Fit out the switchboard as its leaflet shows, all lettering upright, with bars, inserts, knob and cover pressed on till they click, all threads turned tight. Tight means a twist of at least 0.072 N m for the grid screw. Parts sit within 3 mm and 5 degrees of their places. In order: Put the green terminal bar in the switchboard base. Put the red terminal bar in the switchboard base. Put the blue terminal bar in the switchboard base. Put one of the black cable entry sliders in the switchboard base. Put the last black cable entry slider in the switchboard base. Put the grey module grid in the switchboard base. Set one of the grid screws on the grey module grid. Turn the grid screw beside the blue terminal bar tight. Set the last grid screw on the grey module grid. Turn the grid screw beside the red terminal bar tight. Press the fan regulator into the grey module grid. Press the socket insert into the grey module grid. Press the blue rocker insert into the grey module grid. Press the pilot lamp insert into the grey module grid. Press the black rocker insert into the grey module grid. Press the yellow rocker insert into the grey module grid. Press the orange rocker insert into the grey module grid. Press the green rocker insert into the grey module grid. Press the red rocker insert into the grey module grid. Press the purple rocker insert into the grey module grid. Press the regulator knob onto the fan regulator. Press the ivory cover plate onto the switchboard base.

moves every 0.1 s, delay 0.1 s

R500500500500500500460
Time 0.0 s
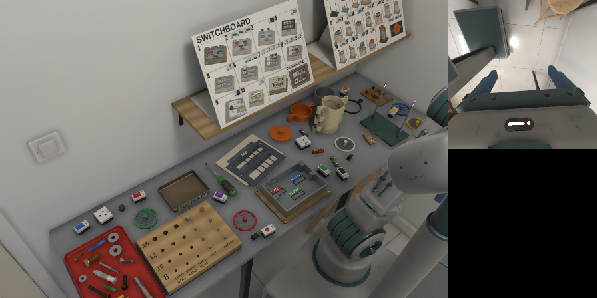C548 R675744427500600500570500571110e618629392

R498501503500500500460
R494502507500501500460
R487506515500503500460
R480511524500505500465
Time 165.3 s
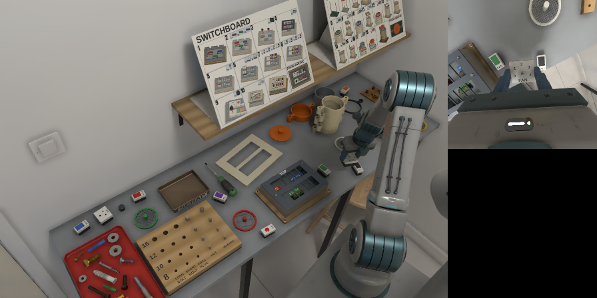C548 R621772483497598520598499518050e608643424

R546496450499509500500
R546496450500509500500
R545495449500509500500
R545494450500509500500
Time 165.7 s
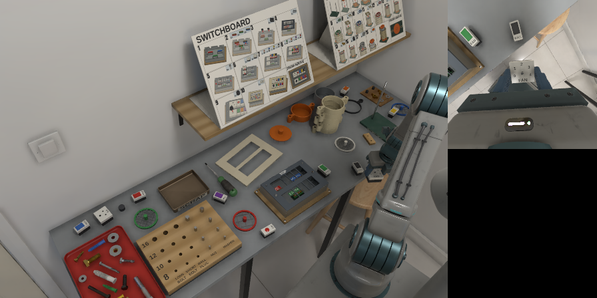C548 R639770462500598521600499505050e619637412

R541495454499509500500
R536496460499508500500
R525499471500505500500
R516502482500503500500
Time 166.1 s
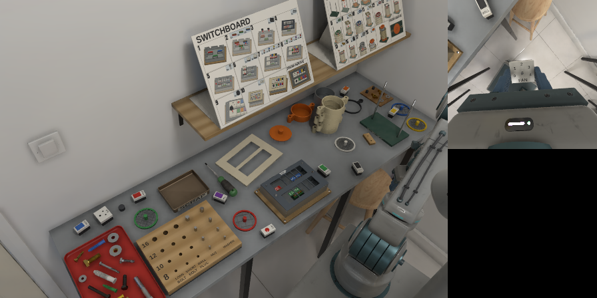C548 R655768444502598520600500493050e627634400

R507503491
R502501498
hold
hold
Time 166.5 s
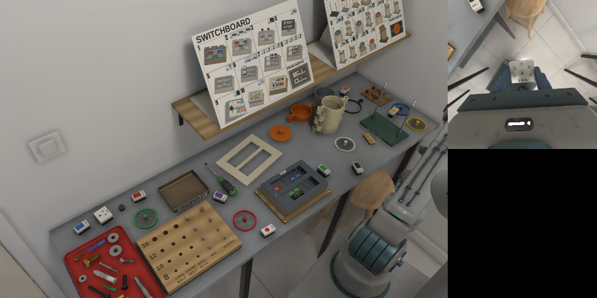C548 R657769441502598520600500491050e630634397

R500500500
B500500502
B500500507
B500500516
B500500526
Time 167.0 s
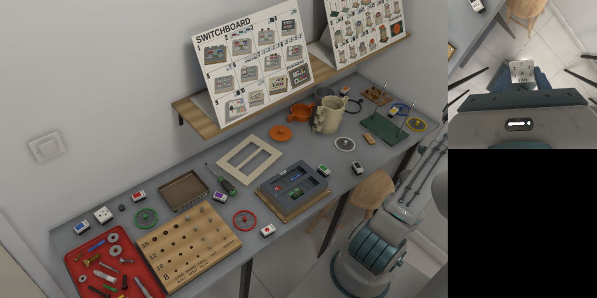C548 R657769441502598520600500492050e629634397

B500500536
B500500544
R499500500 B500500551
B500500557
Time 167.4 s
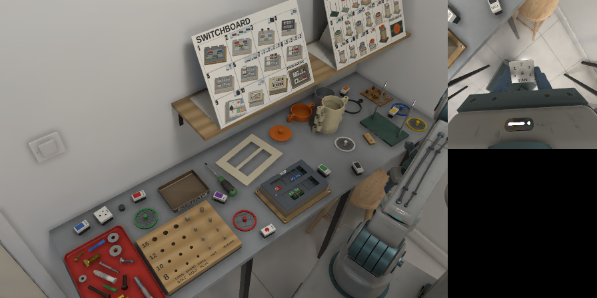C548 R647769446500598520600500503050e625634399

B500500564
B500500570
B500500576
B500500581
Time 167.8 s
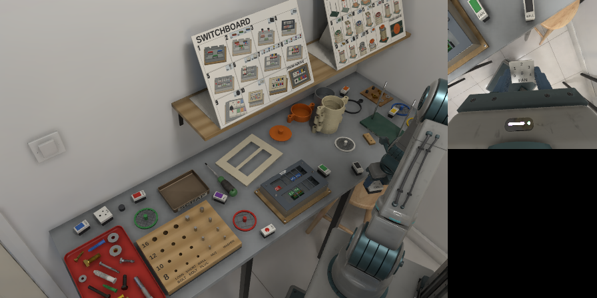C548 R630769452496598520598500521050e617634402

R499500501 B500500585
B500500587
B500500589
B500500590
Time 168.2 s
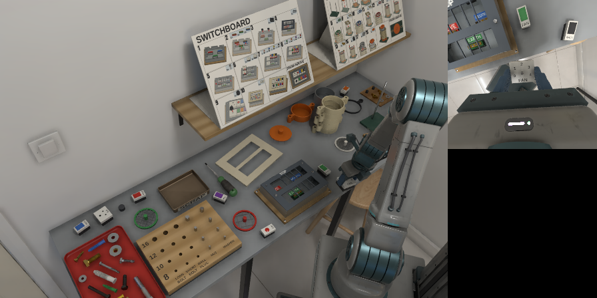C548 R606769455492598518590500543050e606634404

B500500591
B501500590
B501500589
B500500586
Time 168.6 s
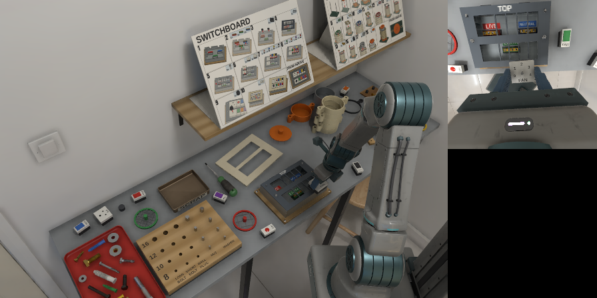C548 R581769452487598516577500564050e594634402

B500500582
R501499500 B500500577
B500500572
B500500567
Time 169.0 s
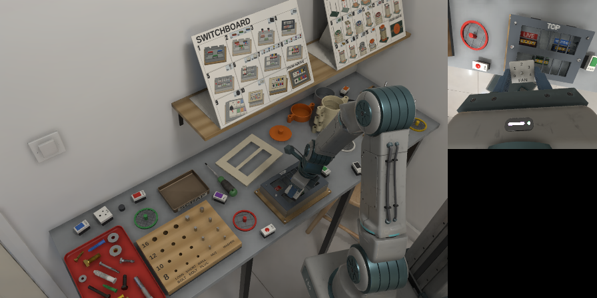C548 R559769444484598512561500580050e583634398

B500500560
B500500552
B500500544
R501500500 B500500536
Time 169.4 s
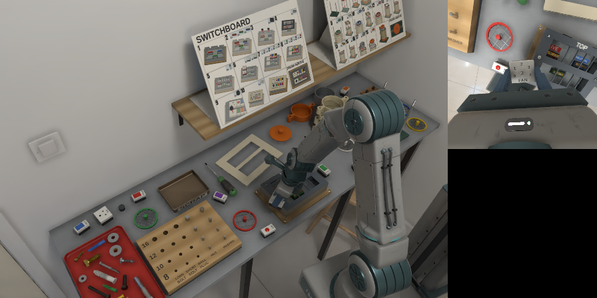C548 R545769436482598510547500588050e576634393

B500500528
B500500519
B500500509
R501500501 B504500502
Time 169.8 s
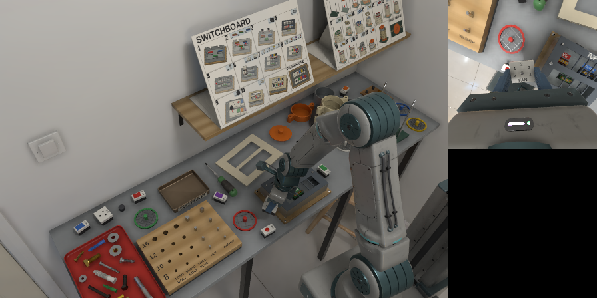C548 R540769431482598508540500592050e573634391

B514500499
B527500499
B541500500
B552500501
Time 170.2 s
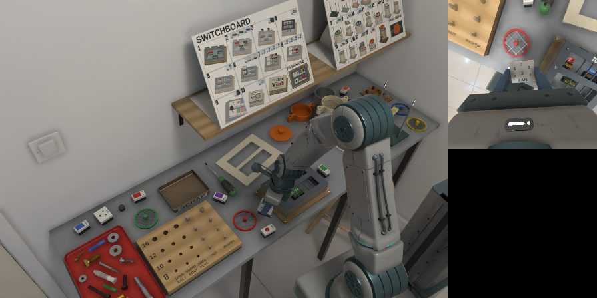C548 R534769428482598508540500591050e568634389

B561500500
B566500500
B568500500
B567500500
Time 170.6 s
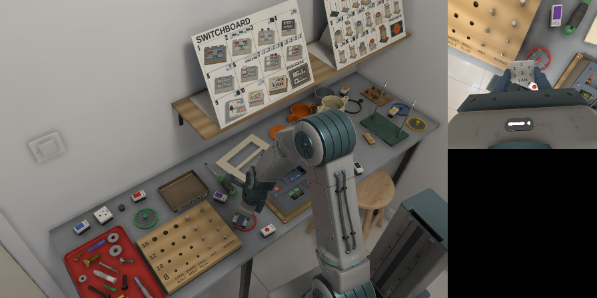C548 R512769417482598508540500592050e548634378

B562500500
B555500500
B544500500
B532500500
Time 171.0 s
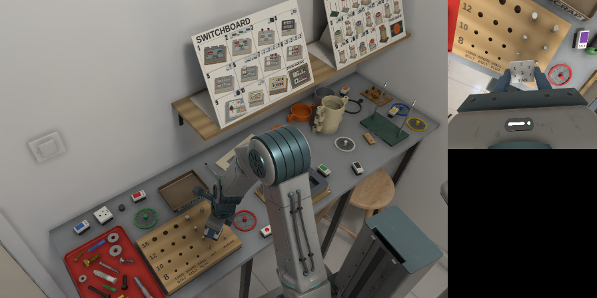C548 R490769406482598508540500592050e525634367

B518500500
hold
hold
hold
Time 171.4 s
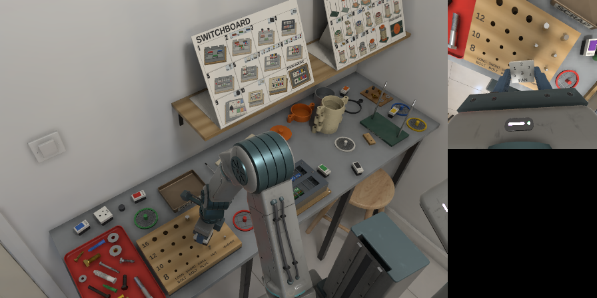C548 R484769403482598508540500592050e517634362

hold
hold
R505499503500501500500
R512499508500502500500
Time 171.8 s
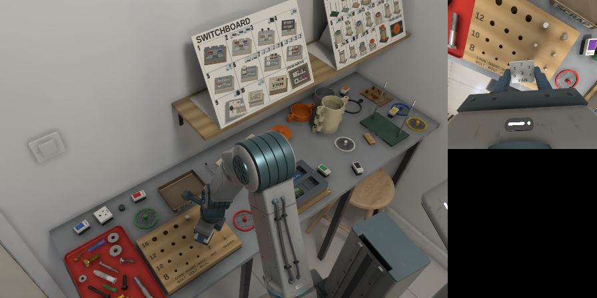C548 R485769403482598508540500592050e517634363

R524499515500505500500
R535500522500507500500
R545500528500509499500
R551500532500511499500
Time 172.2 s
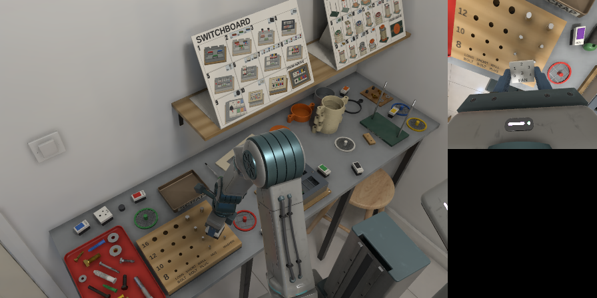C548 R496769410482598510547500588050e522634365

R554500534500512499500
R555501534500511500500
R554501534501511500500
R554501534501511500500
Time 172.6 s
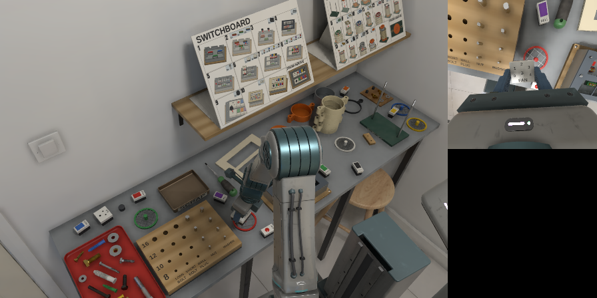C548 R517769423485598512560500580050e531636370

R553501534500511499500
R553502534500511500500
R553503535501511500500
R553504535501511500500
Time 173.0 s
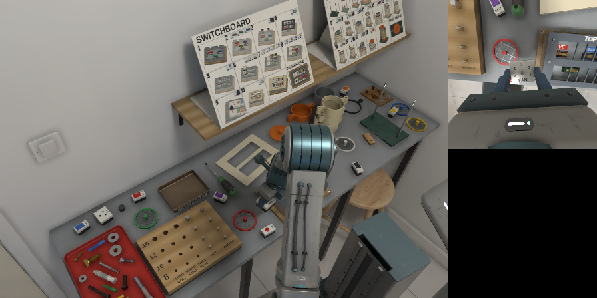C548 R539770436487598514572500570050e540640376

R548505532501510500500
R540507527500508500500
R528508518500505500500
R516507511501503500500
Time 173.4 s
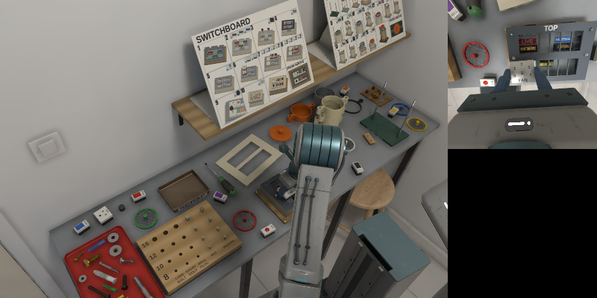C548 R558772448488598516580500560050e548646383

R506504505
hold
R500500500
hold
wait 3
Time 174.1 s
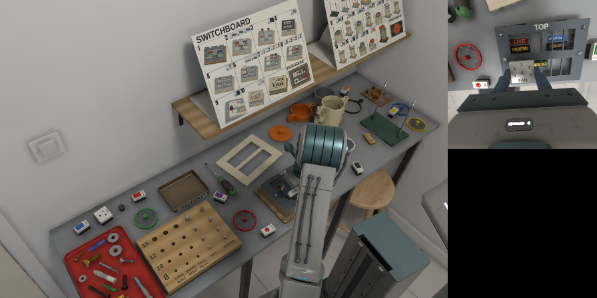C548 R560774450489598517581499559050e551649385

R500500498
R501501497
R501504496
R501506497
R501506498
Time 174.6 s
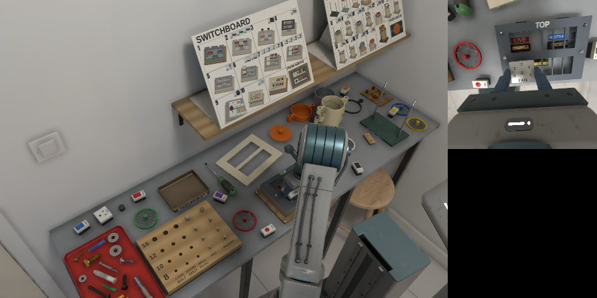C548 R560775448489598517581499559050e551649385

R501505499
hold
hold
hold
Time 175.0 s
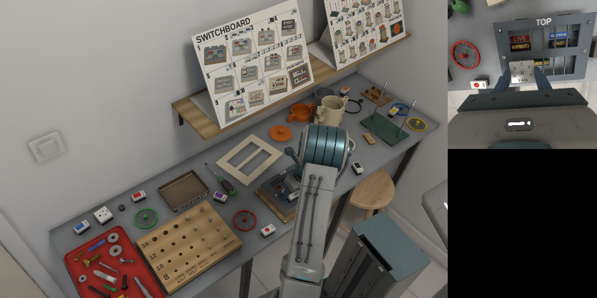C548 R561777448489598517581499559050e552650386

R500502500
R500505500
R500508500
R500510500
R500509500
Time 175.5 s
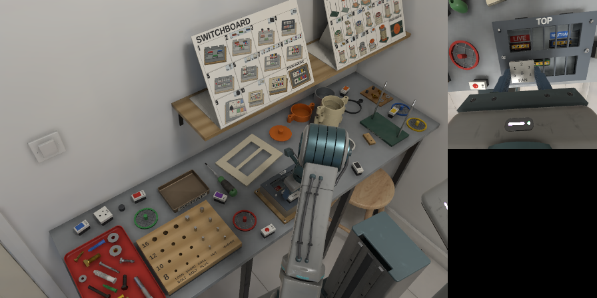C548 R561778448489598517581499559050e552651387

R500508500
R500507500
R500509500
R500510500
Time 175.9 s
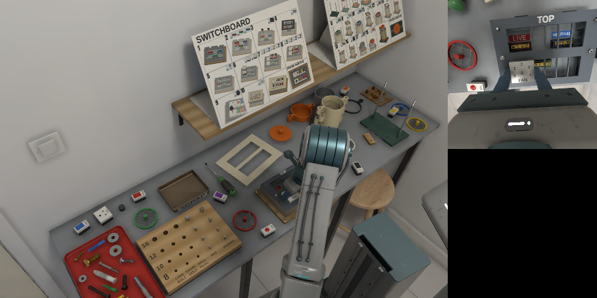C548 R561781448488598518581499559050e553652388

hold
R500506500
R500503500
R500501500
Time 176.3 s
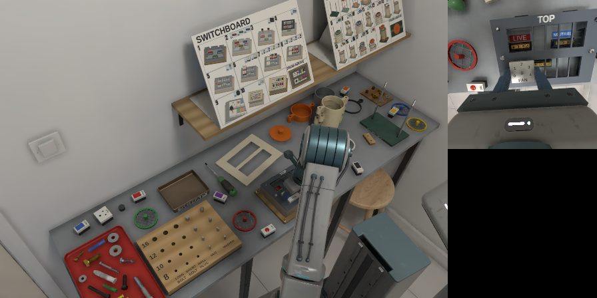C548 R561781448488598517581499559050e553652388

R500500500500500499510
R500500500500500499506
hold
hold
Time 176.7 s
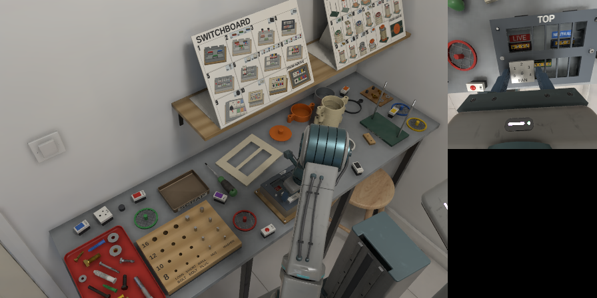C548 R561781448489598517581499559056e553652388

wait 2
R500493500
R499486500
R496482500
R490483499
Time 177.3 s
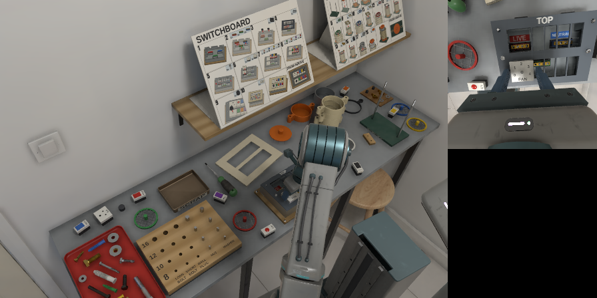C548 R561778448489598517581499559056e552651387

R476488498
R460492497
R445497496499499500500
R437499496
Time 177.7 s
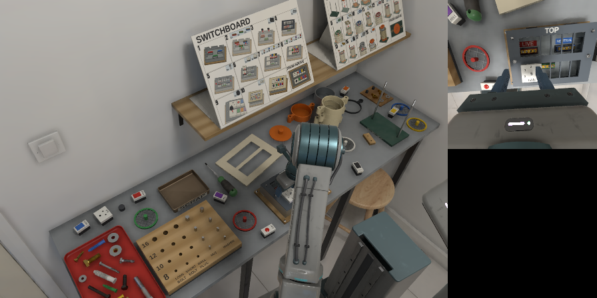C548 R552773448489598517581499559056e546647384

R434502494500498501500
R434503494
R436504494500499500500
R435504494499498500500
